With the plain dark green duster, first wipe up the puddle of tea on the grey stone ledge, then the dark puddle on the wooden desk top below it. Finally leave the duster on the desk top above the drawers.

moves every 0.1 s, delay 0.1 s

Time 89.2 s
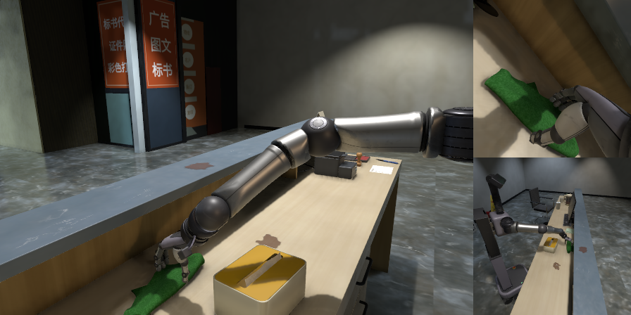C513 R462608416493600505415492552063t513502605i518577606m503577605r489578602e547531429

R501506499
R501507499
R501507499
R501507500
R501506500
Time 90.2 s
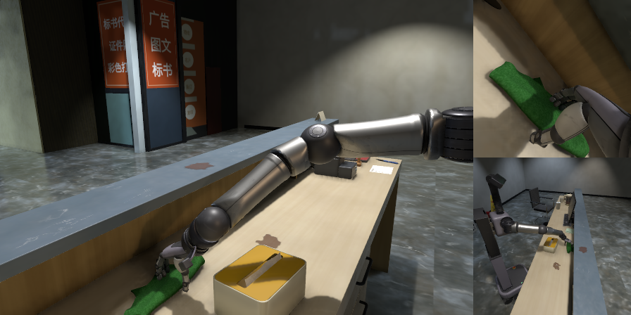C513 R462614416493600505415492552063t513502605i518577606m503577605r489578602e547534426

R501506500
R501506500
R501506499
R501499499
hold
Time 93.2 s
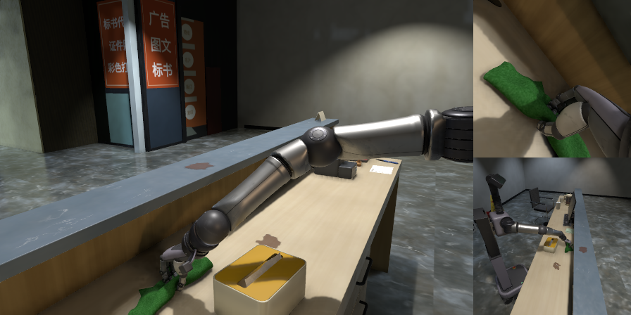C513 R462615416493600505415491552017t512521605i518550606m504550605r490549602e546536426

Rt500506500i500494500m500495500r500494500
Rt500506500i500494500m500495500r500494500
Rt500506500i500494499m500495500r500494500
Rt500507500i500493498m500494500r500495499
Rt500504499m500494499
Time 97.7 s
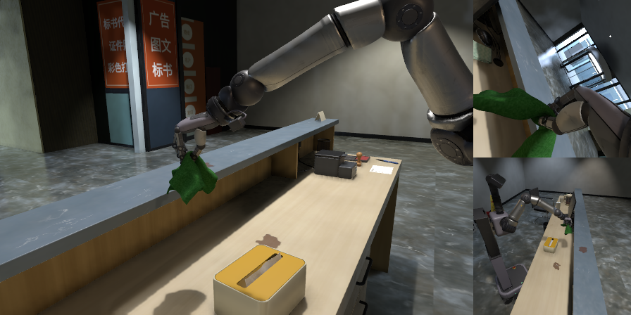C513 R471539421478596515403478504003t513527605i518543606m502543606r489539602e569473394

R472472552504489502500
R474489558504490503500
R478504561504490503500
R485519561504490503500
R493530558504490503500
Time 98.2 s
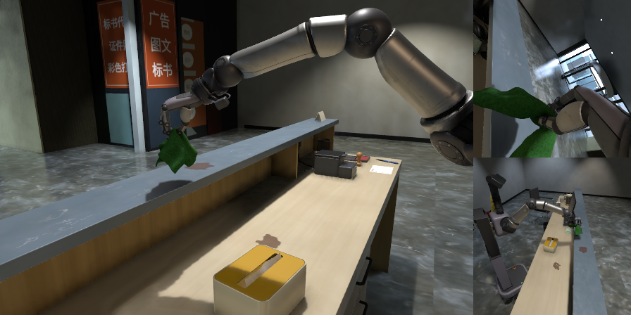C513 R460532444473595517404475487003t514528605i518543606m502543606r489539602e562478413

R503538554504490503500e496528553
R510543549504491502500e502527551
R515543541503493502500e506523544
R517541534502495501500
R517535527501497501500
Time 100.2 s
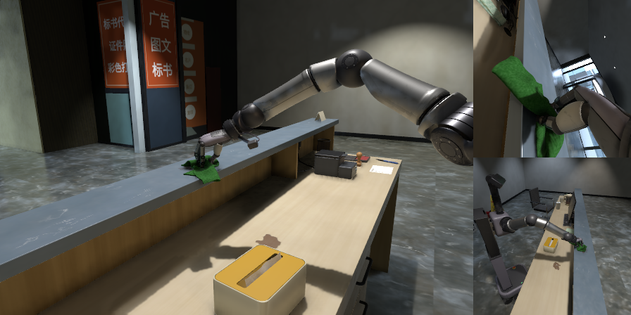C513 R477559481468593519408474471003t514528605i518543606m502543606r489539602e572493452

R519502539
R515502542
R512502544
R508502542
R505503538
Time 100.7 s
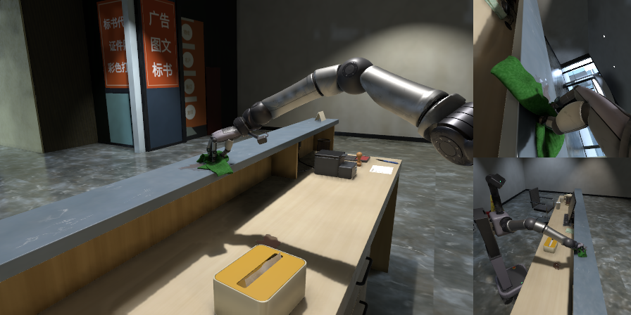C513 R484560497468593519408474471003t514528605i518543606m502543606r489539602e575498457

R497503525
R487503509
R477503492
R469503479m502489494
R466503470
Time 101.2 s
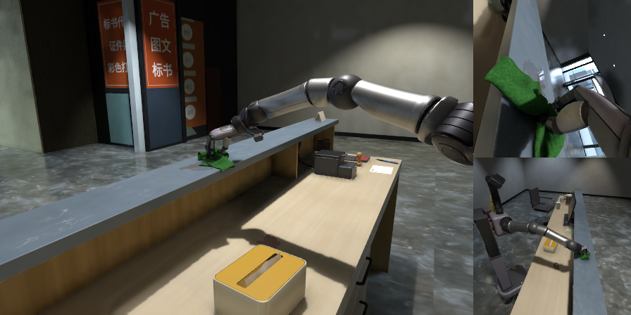C513 R480560504468593519408474472003t514528605i518543606m502543606r489539602e570507457

R467503465
R471503462
R474503460
R478503457
R482503455
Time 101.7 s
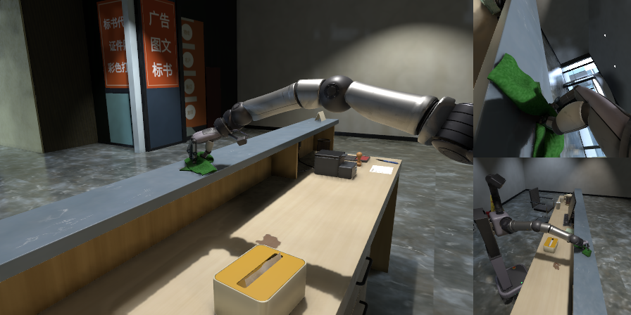C513 R468560490468593519408474472003t514528605i518543606m501543606r489539602e562508451

R489503455
R496503458
R503503473
R508503492
R513503512
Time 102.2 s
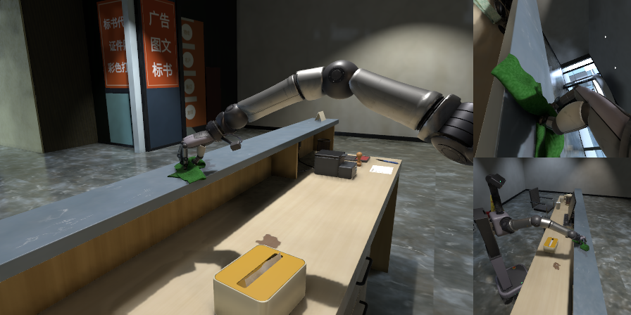C513 R464560475468593519408474471003t514528605i518543606m501543606r489539602e562500446

R518503526
R522503533
R524503536
R524503536
R524502536
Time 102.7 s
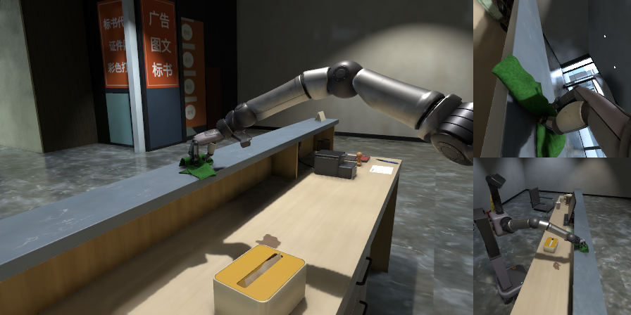C513 R472560485468593519408474471003t514528605i518544606m501543606r489539602e567500451

R525503536
R525503536
R525502536
R525502535
R526502536
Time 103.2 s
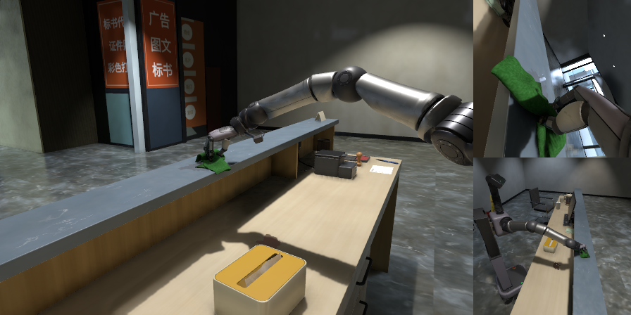C513 R482560500468593519408474471003t514528605i518544606m501543606r489539602e573503458

R526502535
R524502531
R519502525
R513502516
R507503509
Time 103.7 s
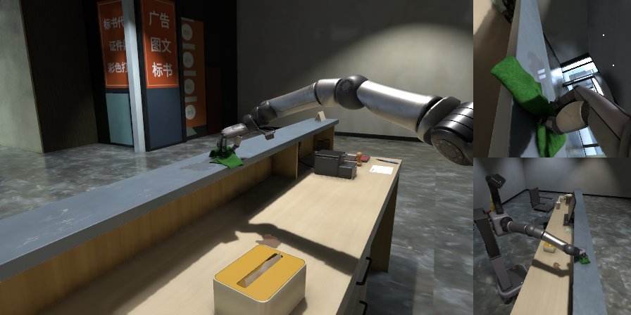C513 R491560513468593519408474471003t514528605i518544606m501543606r489539602e576508462

hold
hold
R501502500
hold
hold
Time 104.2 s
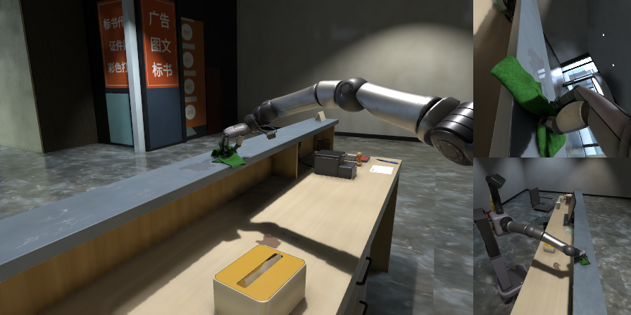C513 R492560514468593519408474471003t514528605i518544606m501543606r489539602e577509463

hold
hold
R503495498500500499500
R506488497499499498500
R510477494498498496500
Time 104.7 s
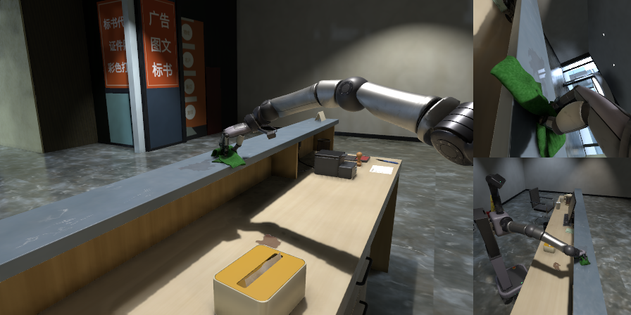C513 R492559514468593519408474471003t514528605i518544606m501543606r489539602e577509463

R515467491498497495500
R525459485498497495500
R536457481498497495500e523448487
R548463477498497494500e527441479
R557474474498497494500e525442472
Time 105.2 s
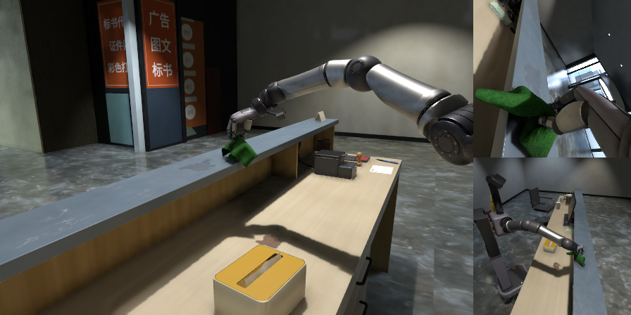C513 R501546509474595515407479468003t514528605i518543606m501543606r489539602e582496461

R562486472497497494500e521448467
R563496471497498494500e515455464
R563504471497498494500e509464465
R560512471497497494500e502473467
R554525473497496494500e491485474
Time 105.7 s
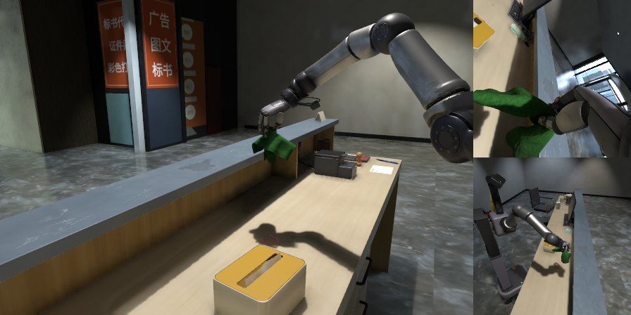C513 R527542498481598510407485466003t514528605i518543606m501542606r489539602e591474447

R547538476497496493500r500499500e480497482
R535551481498496493500e469510492
R526560486498497493500e461522501
R519565491498497494500e463530510
R516567493497497494500e473533519
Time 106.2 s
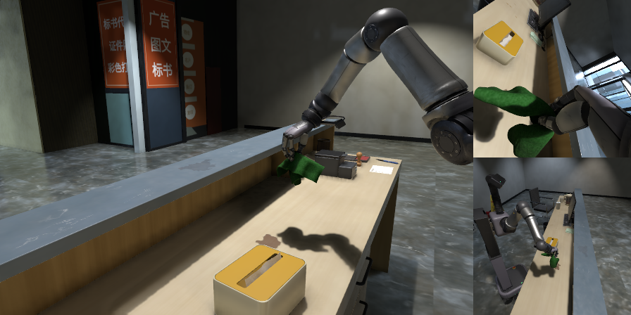C513 R544560489489599506408492462003t514528605i518543606m501542606r489538602e583473440

R513567493497497494500e484534526
R511567492498497494500e491535528
R507567491498497495500e494537529
R502566490498497495500
R498562489
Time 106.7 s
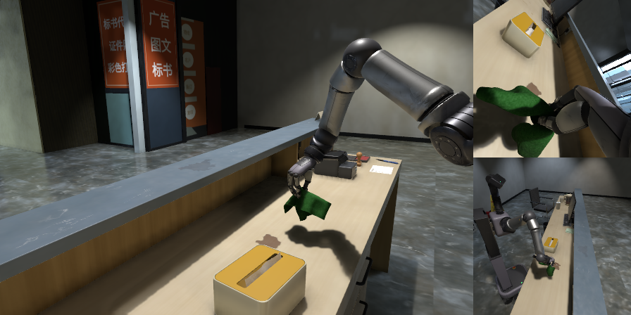C513 R549589486497600501409498458003t515527605i518543606m501542606r489538602e576487450

R495556489499499497500
R493546490
R492538491
R493528492
R495521494
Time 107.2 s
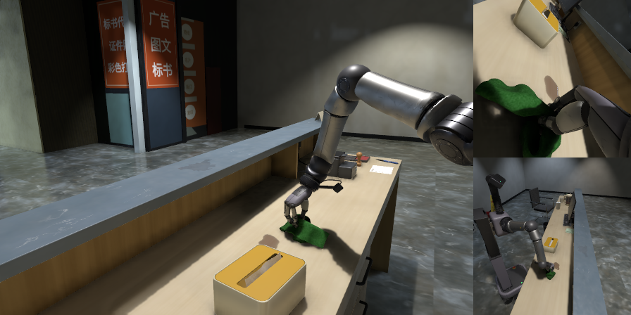C513 R546611482500600500410500456003t515527605i518543606m501542605r489538602e576502460

R497512496
hold
hold
hold
R499499499
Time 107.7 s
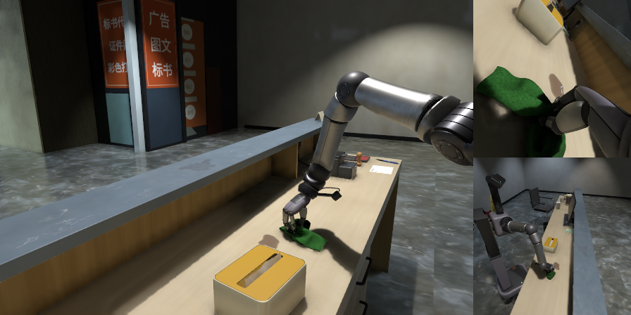C513 R545615481500600500410500456003t515527605i518543606m501542605r489538602e577506462

R492500498
R484501497
R474501495
R467501492
R462500488
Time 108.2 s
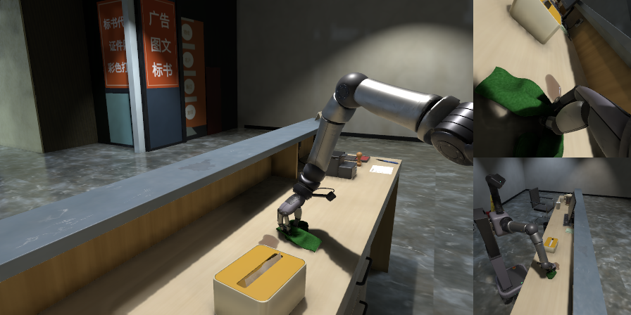C513 R540615481500600500410500456003t515527605i518543606m501542605r489538602e576506462

R461501485
R462501482
R463501480
R464501477
R465501476
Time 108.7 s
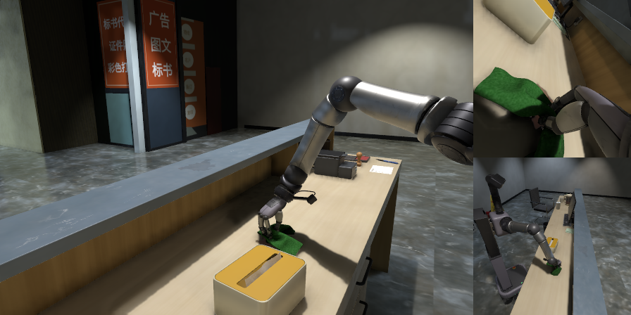C513 R524615475500600500410500456002t515527605i518543606m501542605r489538602e571509459

R467501472
R470501469
R475501469
R483501471
R499501480
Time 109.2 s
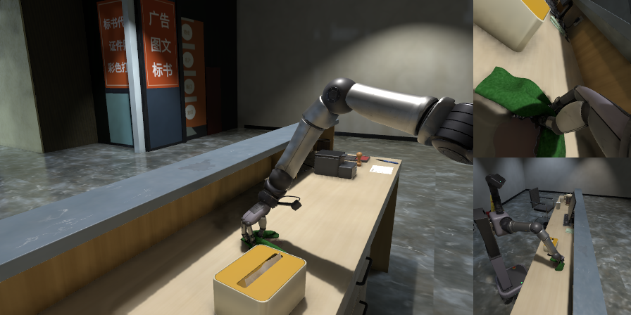C513 R511615464500600500410500456002t515527605i518543606m501542605r489538602e566510454

R516501490
R532501500
R542501507
R545502513
R544502518
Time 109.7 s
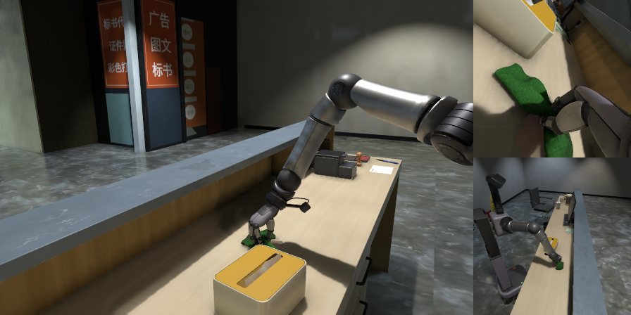C513 R519615462500600500410500457002t515527605i518543606m501542605r489538602e570507458

R541502524
R538502528
R531502531
R523502529
R509502516
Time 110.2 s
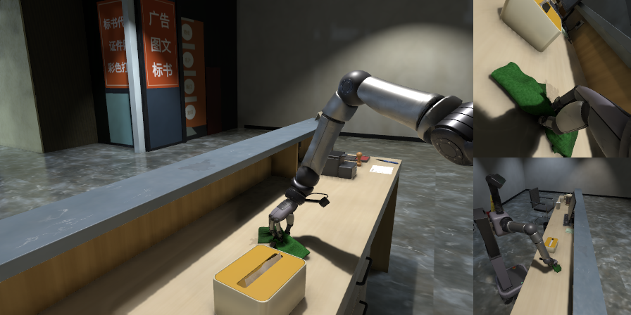C513 R534615472499600500410499456002t515527605i518543606m501542605r489538602e578505462

R496502500
R482502486
R472502479
R466502476
R463501476
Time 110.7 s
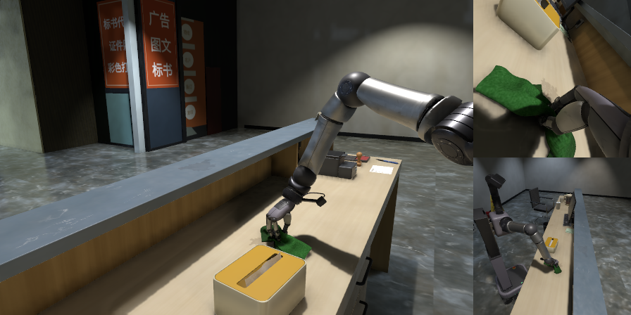C513 R530615471500600500410500456002t515527605i518543606m501541605r489538602e577506462

R461501477
R462501479
R465501482
R472501487
R485501498
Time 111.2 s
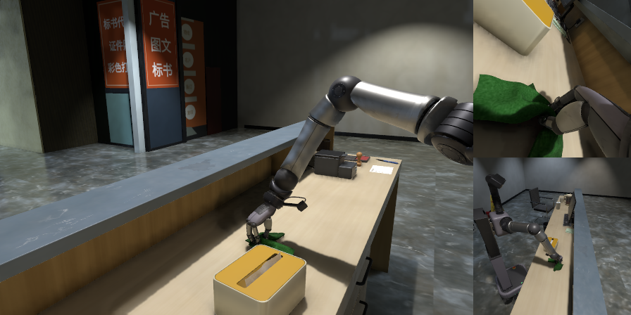C513 R515615462500600500410500456002t515527605i518543606m501542605r489538602e570508458

R500501511
R513501523
R522502532
R529502534
R532502534
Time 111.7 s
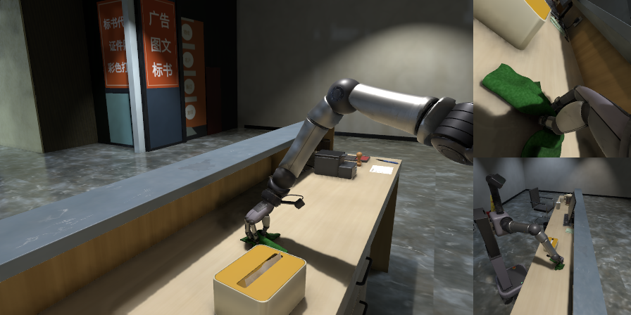C513 R516615469500600500410500456002t515527605i518543606m501542605r489538602e570510458

R533502532
R533502531
R534502530
R534502530
R534502530
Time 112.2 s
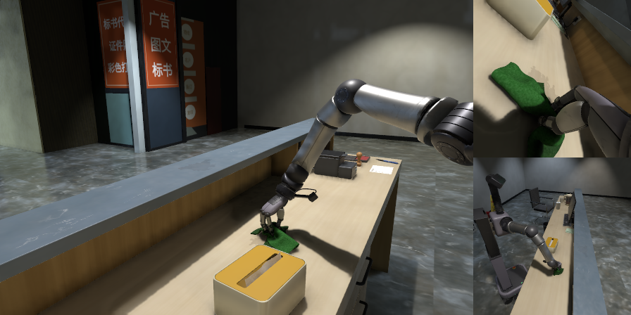C513 R529615481500600500410499456002t515527605i518543606m501542605r489538602e576511463

R534502530
R535502529
R535502528
R536502528
R536502527
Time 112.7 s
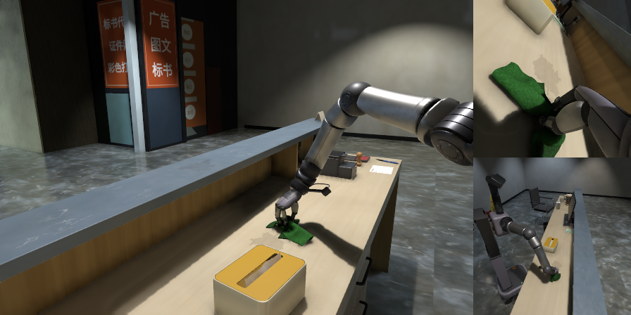C513 R542615493500600500410499456002t515527605i518543606m501542605r489538602e581512466

R536502527
R535502525
R531502521
R525502516
R516502509
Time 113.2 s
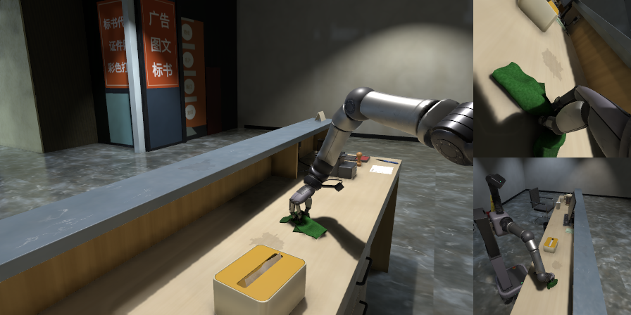C513 R555615503499600500410499456002t515527605i518543606m501542605r489538602e585516469

hold
hold
hold
R502496500t502533485
R503494500t501527489i498484492m502494496r500502500
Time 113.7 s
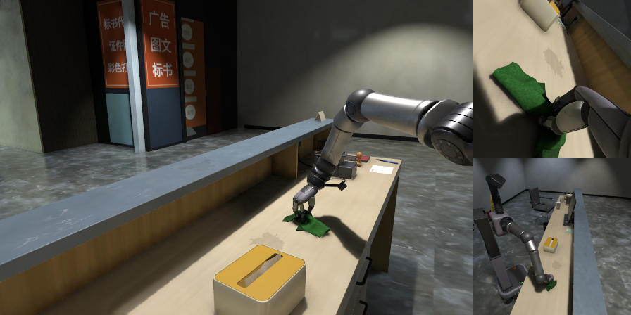C513 R557615505500600500410500456003t515527605i518543606m501542605r489538602e586517469

R502494500t499508497i500502499m502506499r499511501
Rt498494499i500512500m501515500r500519501
R501497499t498491500i499515499r500517500
Rt498489500i499515499m502514500
Rt499494500i500508499m501506500r501505499
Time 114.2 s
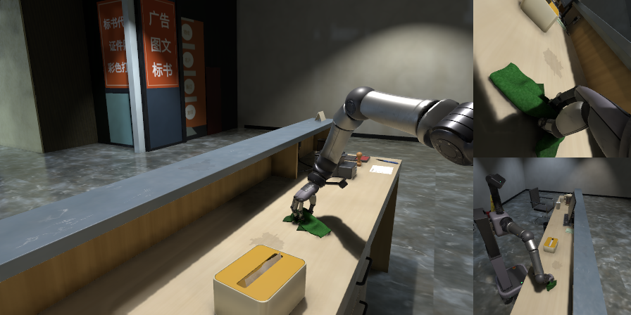C513 R558614505500600500410500456020t513523604i518555605m502555605r489556603e585515469

Rt500498500i500502500
Rt500501500i500498500m500499500
R500498499t500496500i500503500m500504500r500506500
R500496499t500488500i500512500m500512500r500514500
R500491499t500480500i500520500m500519500r500521500
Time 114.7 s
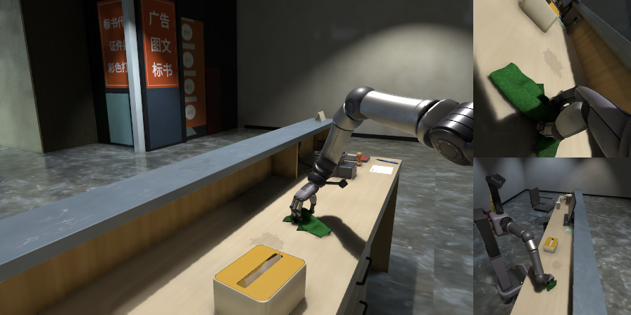C513 R558613505500600500410500456031t513518604i518561605m504561605r490561602e585515469

R500484498t500478500i500522500m500519501r500520500
R501476498m500515500r500515500
R502466497
R504458496m500504499
R508452494
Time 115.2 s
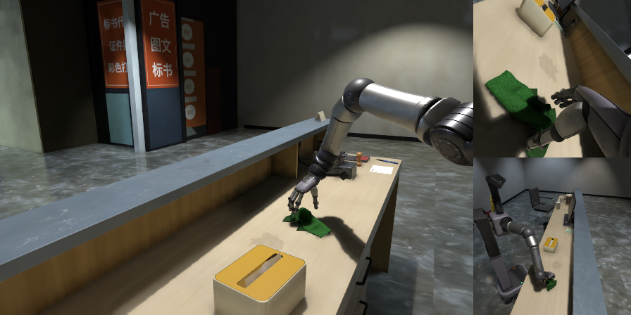C513 R558605505500600500410500456078t513494604i518585605m503584606r490585602e583510467

R511449492
R514451490
R515454490
R515461490
R514468491
